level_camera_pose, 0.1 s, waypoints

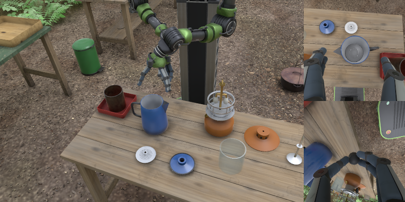R -17 897 1173, 7 91 -42, 59 30 75, 18, tips 0 -20 144, 12 14 146, -12 15 146. L -75 759 958, -20 87 -45, -90 2 43, 126, tips 0 75 145, 12 -74 147, -12 -74 147. Base. Camera 1002, -7 66 74, 99 11 0
R496724543507591458559530575018t500500500i500500500m500500500 L481690490480587455410502543126t500500500i500500500m500500500 B500500500

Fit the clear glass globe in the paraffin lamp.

R496724543507591459558530575003t500516495i500491497m500483492 L504692470484588455407502536126t500499500
